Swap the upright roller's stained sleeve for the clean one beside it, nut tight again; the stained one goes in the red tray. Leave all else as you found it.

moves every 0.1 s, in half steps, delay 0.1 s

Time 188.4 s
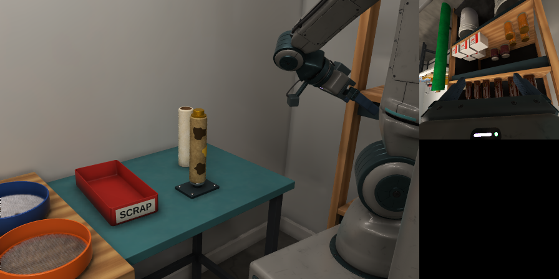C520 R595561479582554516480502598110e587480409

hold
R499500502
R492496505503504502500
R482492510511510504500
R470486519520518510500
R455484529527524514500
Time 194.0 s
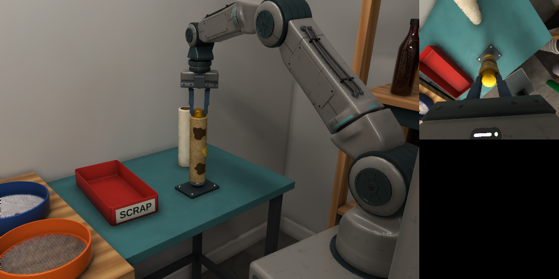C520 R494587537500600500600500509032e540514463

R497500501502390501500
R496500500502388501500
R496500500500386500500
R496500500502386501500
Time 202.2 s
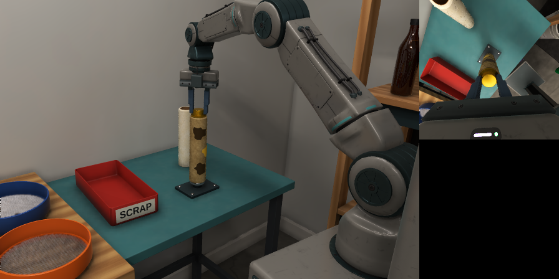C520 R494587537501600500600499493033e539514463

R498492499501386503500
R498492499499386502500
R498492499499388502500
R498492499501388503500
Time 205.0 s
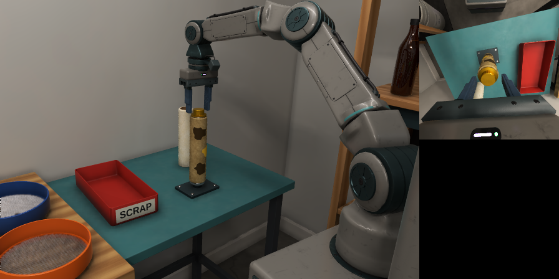C520 R494586538500600500418500443056e556518476

R500506500500552500500
R502504501498584499500
R501500498498604499500
R501500498500610500500
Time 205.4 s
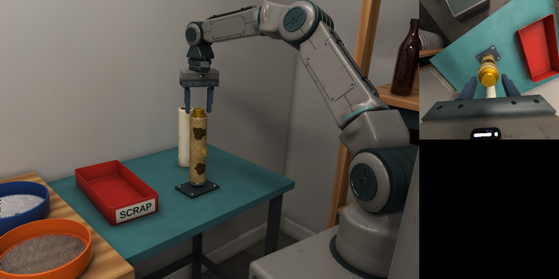C520 R494586538500600500402500482056e555517475

R500500500500612500500
R500500500498614499500
R500500500498614499500
R500500500500612500500
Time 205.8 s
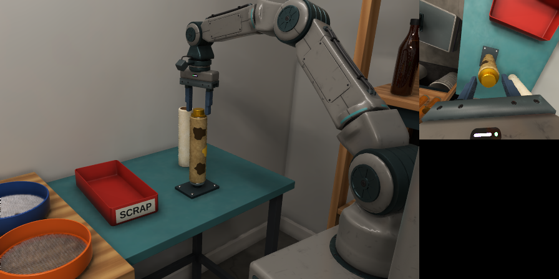C520 R494587538500600500424500565056e551515471

R500498500500612500500
R500500500498612499500
R500500500498612499500
R500500500498612499500
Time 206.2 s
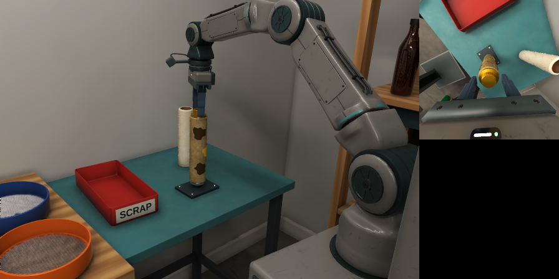C520 R494587538500600500493500600056e547514469

R502498501500612500500
R502500501500612500500
R500500500498614499500
R500500500498614499500
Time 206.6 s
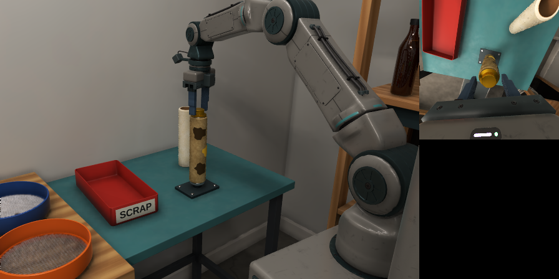C520 R494586538500600500559500581056e544514466

R500500500498612499500
R500498500500612500500
R502500501500612500500
R500500500500612500500
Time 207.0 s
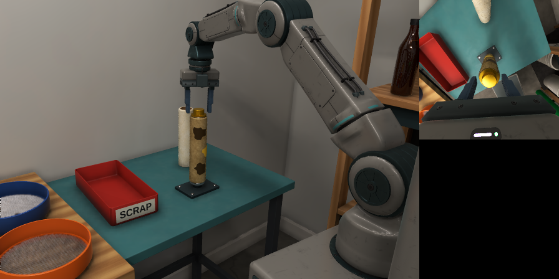C520 R494586538500600500600500504056e539514463

R500500500498612499500
R500500500498614499500
R500500500500614500500
R500500500500612500500
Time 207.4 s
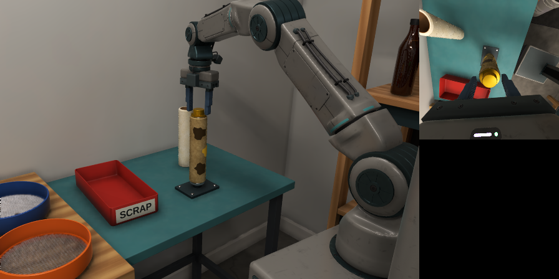C520 R494587538500600500579500438056e536515462

R501498498500612500500
R500500500500612500500
R501500498500598500500
R500502496500570500500
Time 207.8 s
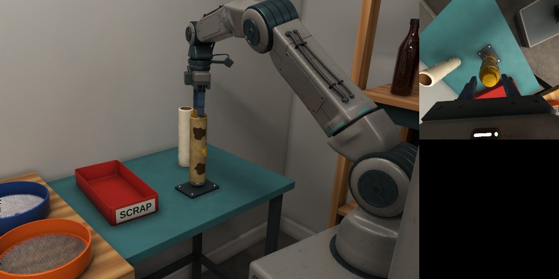C520 R494586538500600500505500400056e532516459

R500502496500542500500
hold
hold
hold
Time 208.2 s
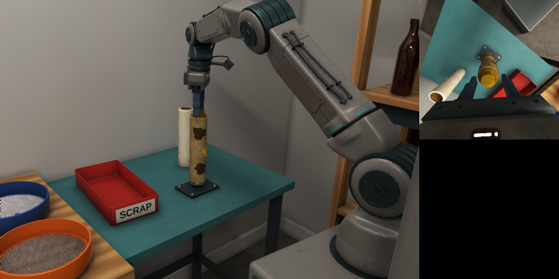C520 R494587537500600500486500401056e531515458

R500500500500500500460
R500500500500500500460
R500500500500500500460
R499498497498500499490
R499498497498500499490
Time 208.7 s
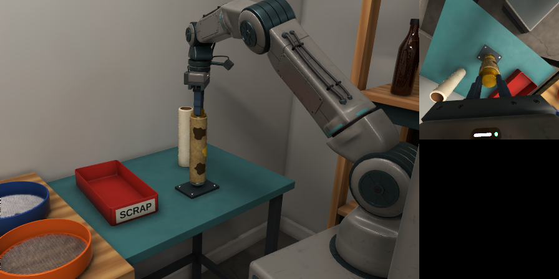C520 R494587537500600501486501401032e531516458

R499498497500498500490
hold
hold
R499498497499500502500
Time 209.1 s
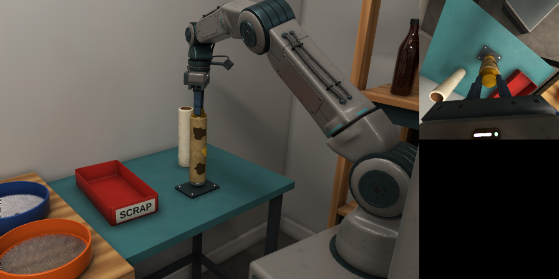C520 R494587537500600500486500401032e531516458

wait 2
R499500497500484500500
R500500500500462500500
R500500500500430500500
R500500500500404500500
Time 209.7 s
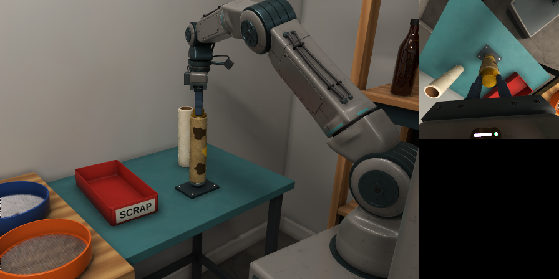C520 R494587537500600500503500400032e531516458

R498500499500390500500
R498500499500388500500
R498500499500388500500
R498500499500388500500
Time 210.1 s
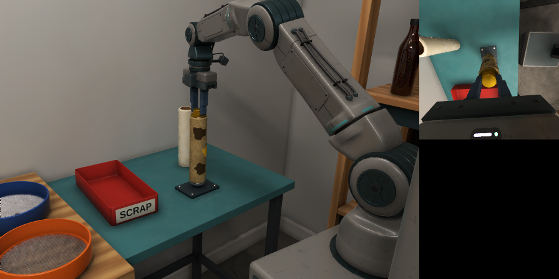C520 R494587537500600500572500430032e535515461

R498500499500386500500
R498500499500386500500
R498500499500388500500
R498500499500388500500
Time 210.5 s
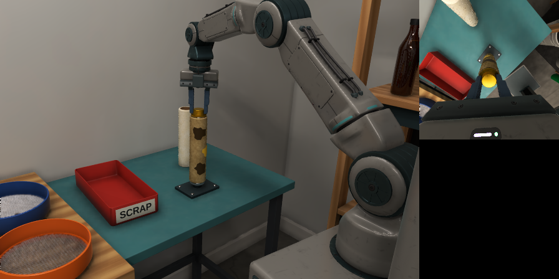C520 R494587537500600500600500503032e539514463

R498500499500386500500
R498500499500386500500
R498500499500388500500
R498500499501388503500
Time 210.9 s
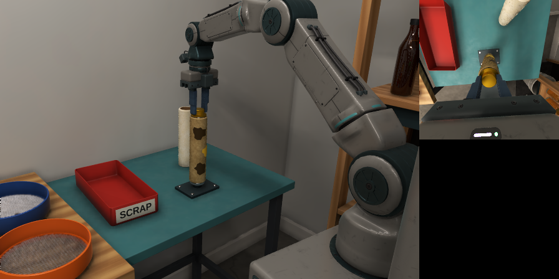C520 R494587537501600500568500574032e543514466

R498500499501388503500
R497500498500386500500
R497500498500386500500
R497500498499386502500
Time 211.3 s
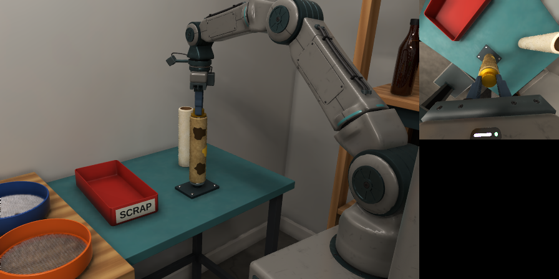C520 R495587538501600500495500600032e547514468

R497500498499388502500
R497500498501388503500
R497500498501388503500
R498500496499386502500
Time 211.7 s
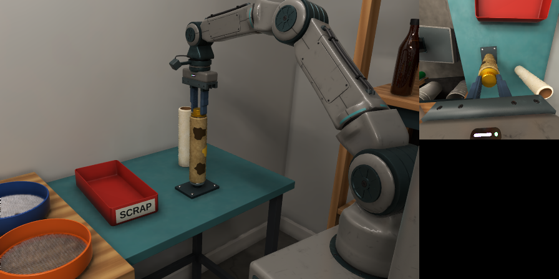C520 R495587538501600500419500558032e551515472

R498500496499386502500
R498500496499388502500
R498500496499388502500
R498500496499392502500
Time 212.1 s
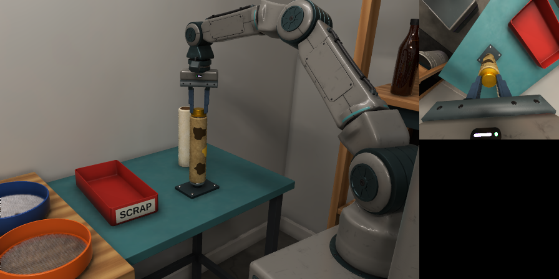C520 R494587538501600500400501493032e554516474

R497496498499414502500
R498492499499442502500
R498490499499472502500
R498490499499490502500
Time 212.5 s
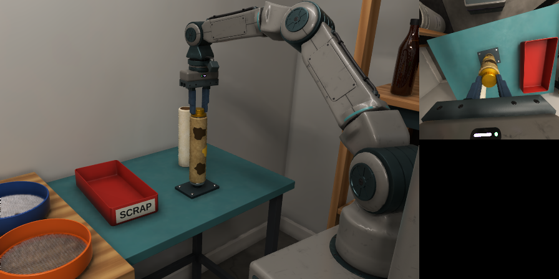C520 R494587538501600500418501442032e556518476

hold
hold
R498490499499502502524
hold
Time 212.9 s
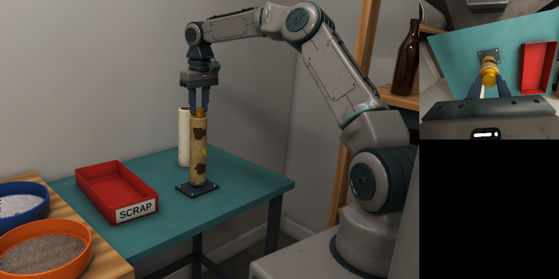C520 R494586538501600500420501440037e556518476

hold
hold
R500502500500504500500
R500504500500516500500
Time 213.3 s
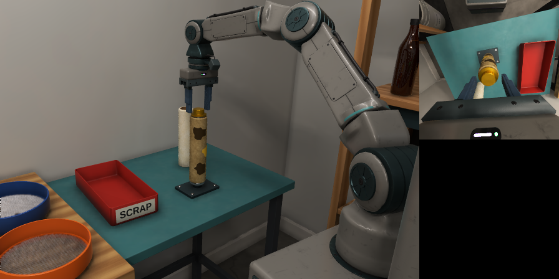C520 R494585538500600500419500442056e556518476

R500508500500536500500
R502506501500568500500
R500502500500596500500
R500500500500610500500
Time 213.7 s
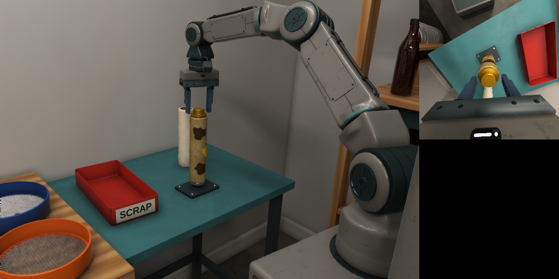C520 R494586538500600500402500481056e555517474

R500502500498612499500
R500500500498612499500
R500498500500612500500
R500498500500612500500
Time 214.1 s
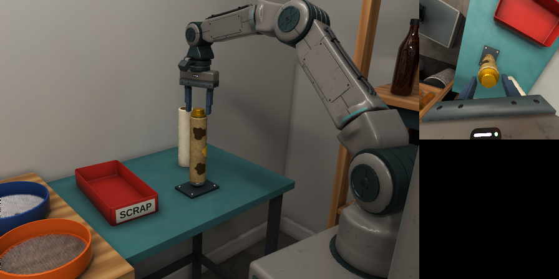C520 R494586538500600500418500557056e551515472

R501500498500614500500
R500502500498614499500
R500500500498612499500
R500500500498612499500
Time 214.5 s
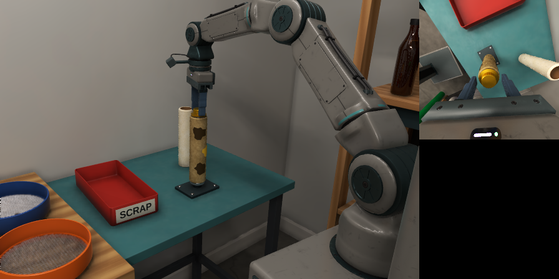C520 R494587538500600500474500597056e548514469

R500498500500612500500
R500498500500612500500
R502500501500612500500
R500502500498612499500
